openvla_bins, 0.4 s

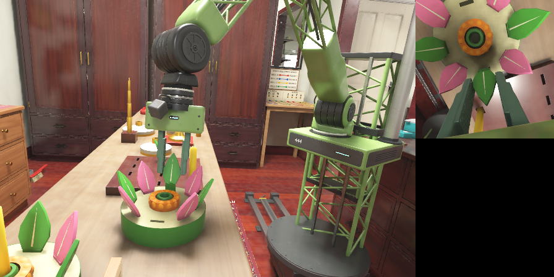R -73 71 534, -9 99 10, -100 -9 3, 35. Base. Camera 1077, 7 -97 -25

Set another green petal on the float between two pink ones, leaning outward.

128 131 129 128 128 128 84 128 128 128
